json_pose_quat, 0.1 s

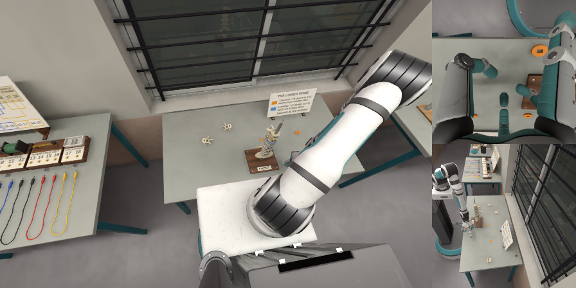R 290 -306 61, 2 -2 -100, 81 59 0, 46, tips 0 -31 132, 108 -35 133, 18 25 132, -18 25 133, -112 -36 130. Base. Camera 6 174 982, 47 -8 -88, -16 -99 0
{"arm": {"position": [0.290, -0.306, 0.061], "rotation": [0.012, 0.452, 0.892, -0.006], "gripper": 0.046, "thumb": [0.000, -0.031, 0.132], "index": [0.108, -0.035, 0.133], "middle": [0.018, 0.025, 0.132], "ring": [-0.018, 0.025, 0.133], "little": [-0.112, -0.036, 0.130]}, "base": [0.000, 0.000, 0.000]}

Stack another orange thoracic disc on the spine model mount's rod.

{"arm": {"position": [0.277, -0.280, 0.060], "rotation": [-0.001, 0.303, 0.953, 0.003], "index": [0.111, -0.036, 0.131], "middle": [0.018, 0.024, 0.132], "ring": [-0.019, 0.026, 0.133], "little": [-0.112, -0.036, 0.129]}}
